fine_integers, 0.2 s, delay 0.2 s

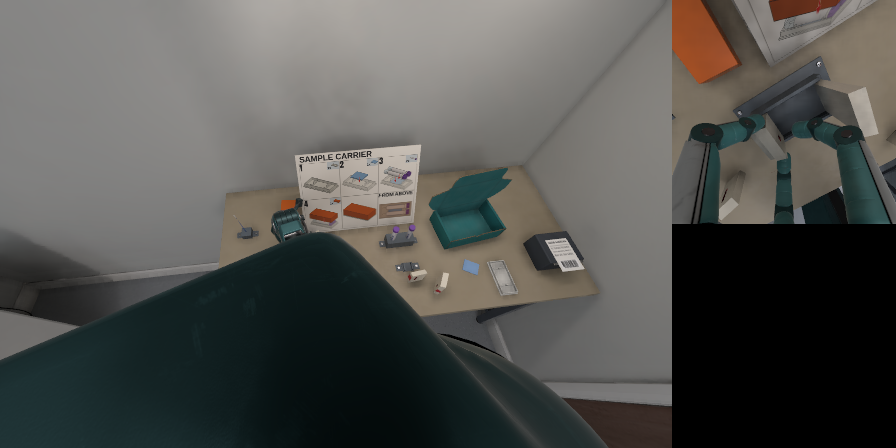R 113 482 862, 12 -6 -99, 18 -98 8, 44, tips 0 -35 152, 17 10 148, -31 18 152. Base. Head 64 60. Camera 59 60 1690, 22 45 -87, 90 -44 0
11288,48182,86244,30565,2885,1725,4355,0,-3474,15234,1709,987,14772,-3097,1788,15235,0,0,0,11178,10473

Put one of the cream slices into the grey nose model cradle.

10975,48328,85554,30597,2888,1727,2868,0,-2352,14912,1695,985,14776,-1607,915,14759,7,0,1,11172,10474
